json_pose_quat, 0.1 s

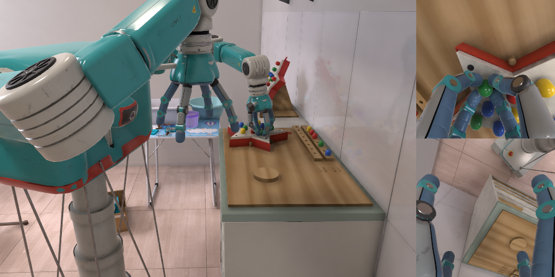R 393 -145 247, 0 0 -100, 1 100 0, 126, tips 0 -73 123, 72 0 123, 0 72 123, -72 0 123. L 431 359 60, 14 -1 -99, -77 -63 -10, 16, tips 0 13 124, 14 0 124, 0 -16 123, -15 0 123. Base. Camera 603 -685 436, -31 88 -36, 95 32 -2
{"right": {"position": [0.393, -0.145, 0.247], "rotation": [0.001, -0.004, -1.000, 0.000], "gripper": 0.126, "thumb": [0.000, -0.073, 0.123], "index": [0.072, 0.000, 0.123], "middle": [0.000, 0.072, 0.123], "ring": [-0.072, 0.000, 0.123]}, "left": {"position": [0.431, 0.359, 0.060], "rotation": [0.023, -0.901, 0.429, -0.065], "gripper": 0.016, "thumb": [0.000, 0.013, 0.124], "index": [0.014, 0.000, 0.124], "middle": [0.000, -0.016, 0.123], "ring": [-0.015, 0.000, 0.123]}, "base": [0.000, 0.000, 0.000]}

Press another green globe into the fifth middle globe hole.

{"right": {"position": [0.394, -0.145, 0.247]}, "left": {"position": [0.431, 0.360, 0.065], "rotation": [0.023, -0.901, 0.428, -0.064], "gripper": 0.023, "thumb": [0.000, 0.017, 0.124], "index": [0.018, 0.000, 0.124], "middle": [0.000, -0.020, 0.123], "ring": [-0.019, 0.000, 0.123]}}
